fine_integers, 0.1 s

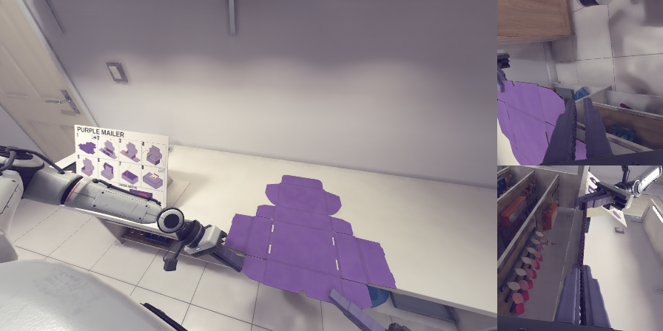R 370 -105 2, 30 95 0, 0 0 100, 3. L 331 156 -12, 16 -69 -71, -16 69 -71, 11. Base. Head 26 38. Camera 148 38 550, 71 35 -62, 44 -90 0
36967,-10546,154,3148,20559,20615,264,33113,15647,-1236,-3173,28093,-11662,1102,0,0,0,4543,6649

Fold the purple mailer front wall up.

36978,-10547,163,3154,20552,20620,43,33116,15657,-1238,-3174,28092,-11661,1102,-2,-3,-2,4538,6648
